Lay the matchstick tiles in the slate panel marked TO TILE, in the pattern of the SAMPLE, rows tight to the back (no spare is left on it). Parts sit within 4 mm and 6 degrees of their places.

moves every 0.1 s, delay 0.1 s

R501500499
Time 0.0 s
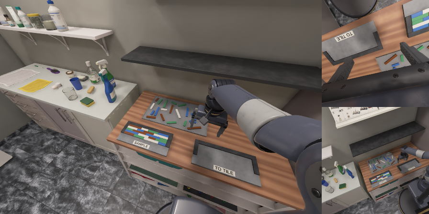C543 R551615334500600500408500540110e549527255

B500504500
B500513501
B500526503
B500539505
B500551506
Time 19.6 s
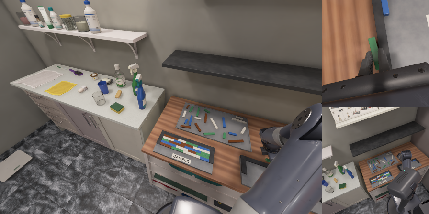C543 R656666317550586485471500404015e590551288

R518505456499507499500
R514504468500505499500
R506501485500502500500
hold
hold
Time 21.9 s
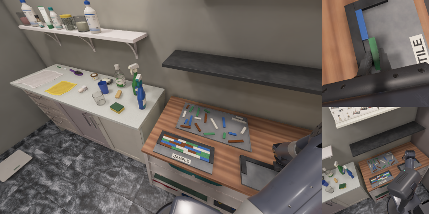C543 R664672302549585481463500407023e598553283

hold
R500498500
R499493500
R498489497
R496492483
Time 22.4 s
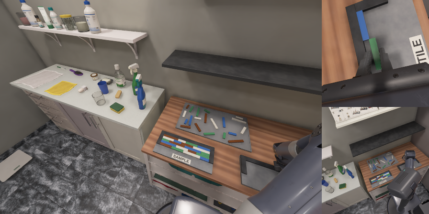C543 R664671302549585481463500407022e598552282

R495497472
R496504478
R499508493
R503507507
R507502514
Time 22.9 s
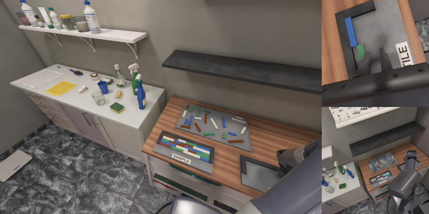C543 R663672294549585481463500407022e598550278

R505500511
hold
hold
R498494494
R494489491
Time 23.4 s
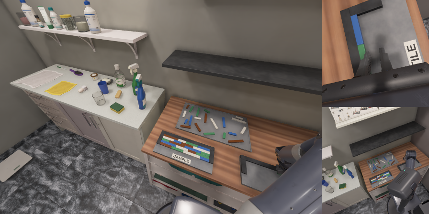C543 R664672297549585480463500407022e599552280

R484489505501500502500
R475492523501499504500
R470494535502498505500
R468496539502499505500
R466496541502499505500
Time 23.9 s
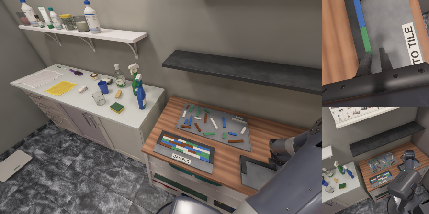C543 R653667307544588483464500407022e592548281

R466497539502498506500
R467497539503498506500
R467497540503499506500
R467498539502499506500
R467498539502498506500
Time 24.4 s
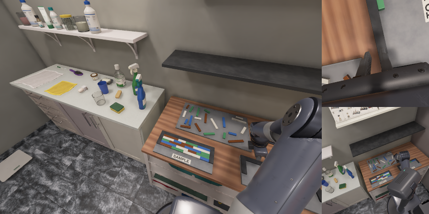C543 R635666328536593488466500406022e583548289

R467498540502498506500
R467499540502498506500
R467500539502498506500
R466499540503499506500
R467499540502499506500
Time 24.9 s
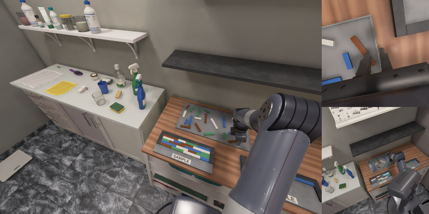C543 R617665350526596492470500405022e576551298

R467500540502498506500
R467501539502498506500
R467500539503498505500
R467501540502499505500
R467501540502499506500
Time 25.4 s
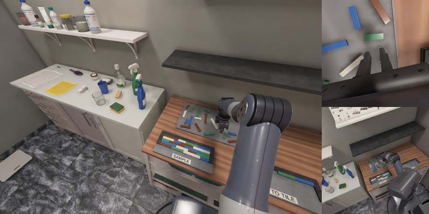C543 R599665372516599495473500404022e570558308

R467502539502498506500
R467502539502498506500
R468502538502499506500
R467502539502499506500
R470503535502498505500
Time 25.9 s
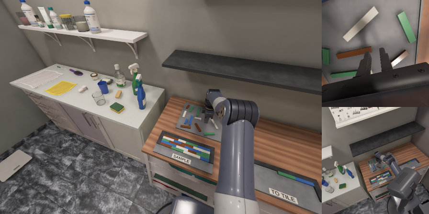C543 R581667394505600498475500403022e564571319

R475504530502498505500
R486502517
hold
hold
R501499499
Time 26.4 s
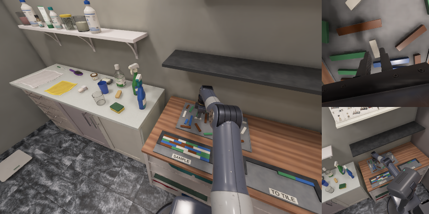C543 R572668405500600500477500403022e561583325

hold
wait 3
R501499498
hold
hold
R501498499
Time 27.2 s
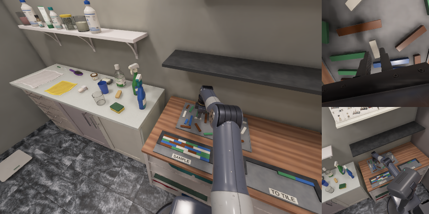C543 R572668405500600500477500403022e561582325

hold
hold
R500506499
R500513499500500501500
R500516499
R501513499
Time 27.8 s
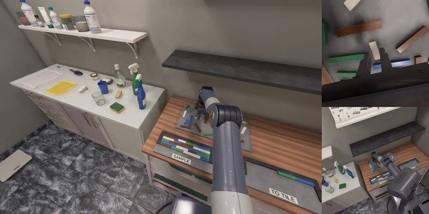C543 R572671405500600500477500403022e561584326

R500507499
hold
hold
hold
R501499499501500500478
hold
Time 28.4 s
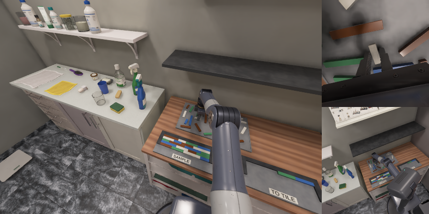C543 R572675405499600500477500403022e561586326

hold
hold
hold
hold
R500494498
R500487499
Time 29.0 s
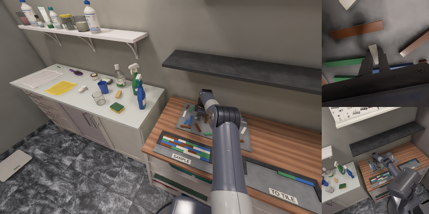C543 R572675405499600501477500403015e561585326

R507483491
R518486477
R527488464500501500500
R531491459500502500500
R533492457499502500500
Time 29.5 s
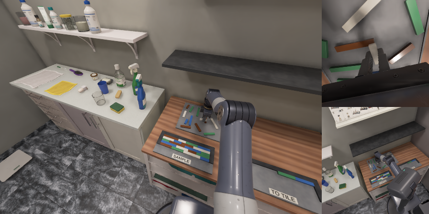C543 R580668394499600501476501403015e564574320

R534493456499502500500
R534494456500502500500
R533495457500502500500
R533496458
R533496457499502500500
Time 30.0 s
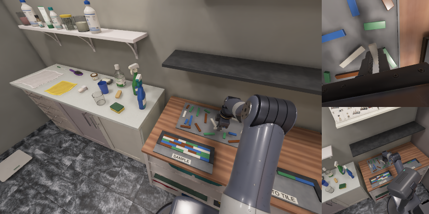C543 R598665371499600501472501404015e573559307

R534497456
R533498457500502499500
R534499456500502499500
R532499457500502500500
R533500457500502500500
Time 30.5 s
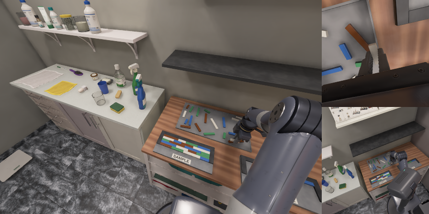C543 R617664348500600501469501405015e582551295

R533501457500502500500
R533502457500502500500
R533503456499502500500
R533504457499502499500
R533505457500502499500
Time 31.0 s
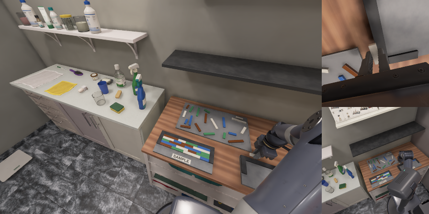C543 R635666325499600501465500406015e591548284

R532506459500502500500
R529507463
R520505474
R509502487500501499500
hold
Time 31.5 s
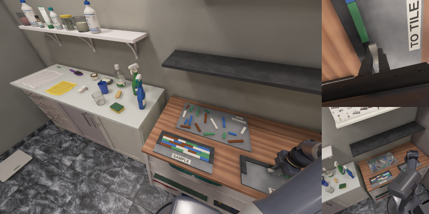C543 R649669308499600501463501407015e600550275

hold
hold
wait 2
R499499501
hold
R499500500
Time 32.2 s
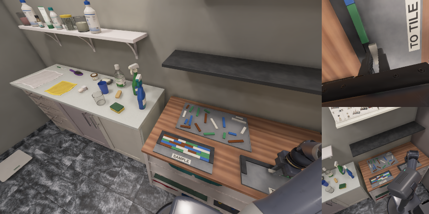C543 R649669308500600501463501407015e600550275

hold
hold
R499505499
R499510499499500500500
R500510500
R501507501
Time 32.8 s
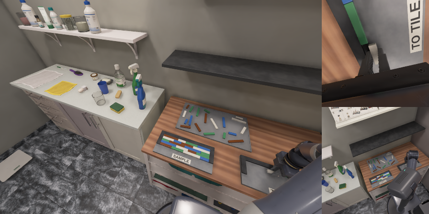C543 R649672308500600500463500407015e601551276

R502504499
R502501498
R502500498
hold
hold
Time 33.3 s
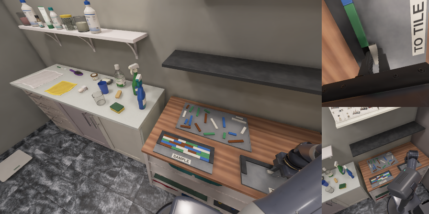C543 R650673307500600500463500407015e602552276

R500500500500500500510
R500500500500500500507
hold
hold
R499496499
R499490499
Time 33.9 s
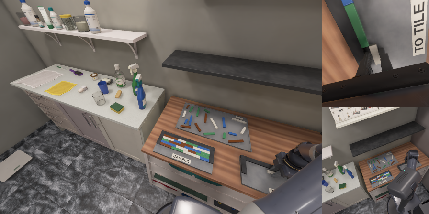C543 R650674308500600500463500407022e602553277

R495489491
R489494478
R489501476
R494507487
R501508501
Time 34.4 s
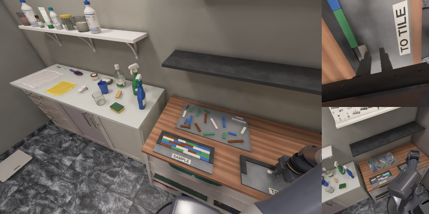C543 R647671301500600500462500407022e600548272

R506504512
R507501514
hold
hold
hold
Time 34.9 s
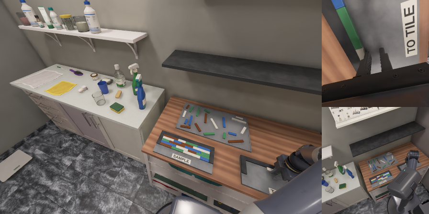C543 R649673304499600500463500407022e601551275

hold
R498494494
R494488491500499500500
R489486506500496500500
R485487526500493500500
R482489539500491500500
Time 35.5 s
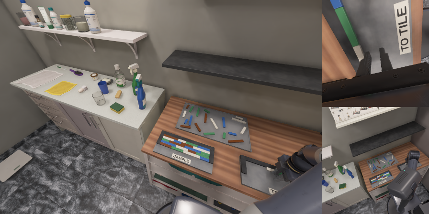C543 R646669304500600500465500406022e599548274

R480491543500490500500
R480493545500490500500
R480495544501490500500
R480498544501490500500
R480500545500489500500
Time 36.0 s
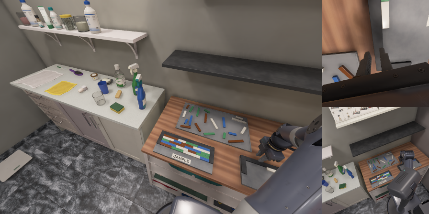C543 R636665327500600500482500402022e592549283

R480502545500489500500
R480503544501490501500
R482505540501491501500
R485507534501492500500
R491505520
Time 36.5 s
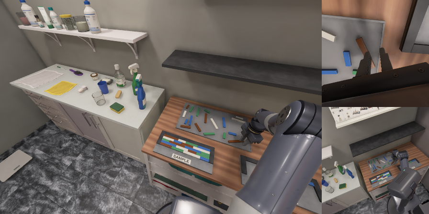C543 R625666350499600500502500400022e587555296

R497501506
R500499499500500500500
hold
hold
hold
hold
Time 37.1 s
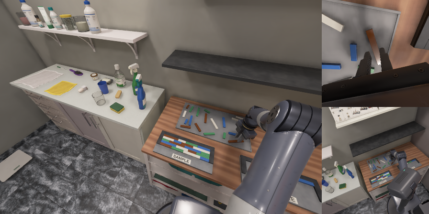C543 R623668356500600500506500400022e587558300

hold
R500499498
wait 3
R500507499
R501514500501500500500
R500516499
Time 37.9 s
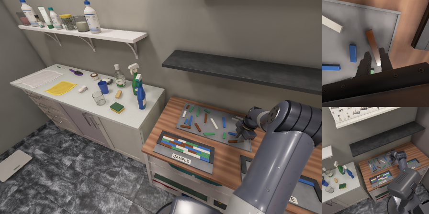C543 R623670356500600500506500400022e587558300

R500513499
R500507499
R500502499
hold
hold
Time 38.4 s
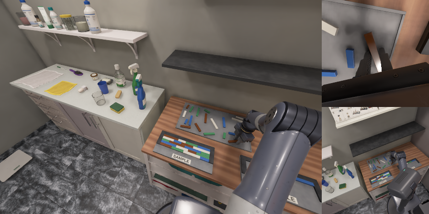C543 R623675356500600501506501400022e588561302

R499499499500500500478
hold
hold
hold
R500498499
R501491499
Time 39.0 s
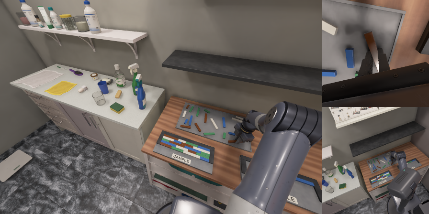C543 R623675356500600501506501400015e588561302

R501483497
R503481485500504500500
R505482471500508500500
R507485463500511500500
R508488458500512500500
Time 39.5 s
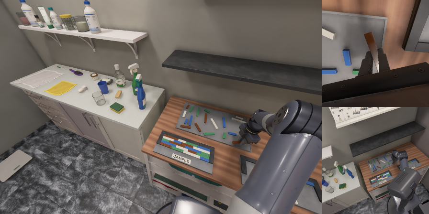C543 R625667348500600501498501400015e587555296

R509493456500513500500
R509497455499513500500
R509501456499513500500
R508505458500513500500
R507509462500511500500
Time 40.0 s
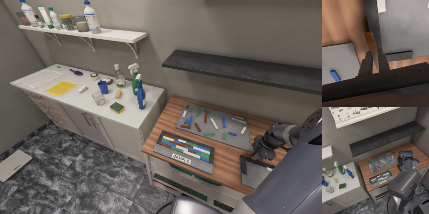C543 R630665324500600501473501404015e588547283

R506511467499509500500
R504508481499505500500
R501502494500502500500
hold
hold
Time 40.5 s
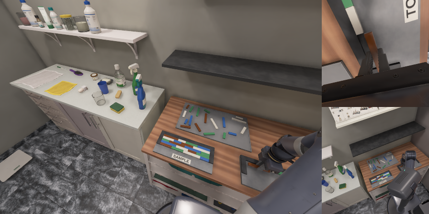C543 R632669313500600500463500407015e591546278

hold
hold
R500500500
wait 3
R499505500
R499511499500500499500
R499511500
